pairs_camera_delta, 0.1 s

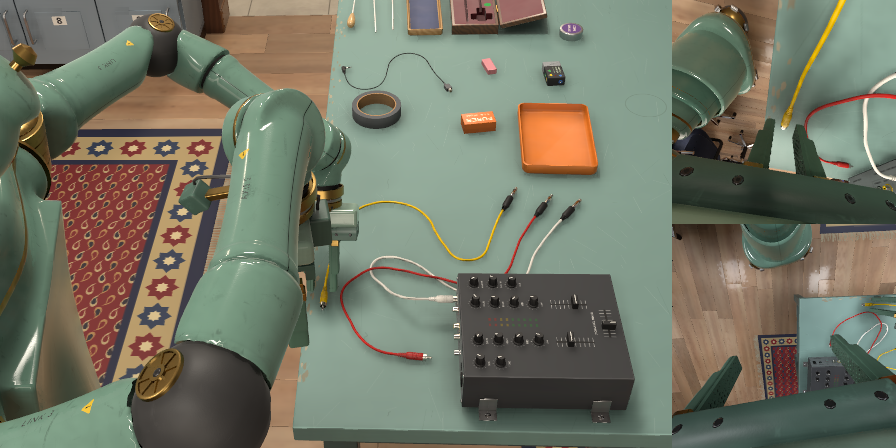R -46 73 939, 5 73 68, -13 -67 73, 110. L -21 90 1356, 1 97 25, 100 1 -9, 24. Base. Camera 1016, -5 -73 -68

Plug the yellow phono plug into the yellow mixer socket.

R: position x=+0 y=+0 z=+0 | L: position x=+1 y=+2 z=+2 rotation rx=+0.2 ry=+0.3 rz=+0.4 grip=-2 | base forward=+0 left=+0 turn_left=+0.0
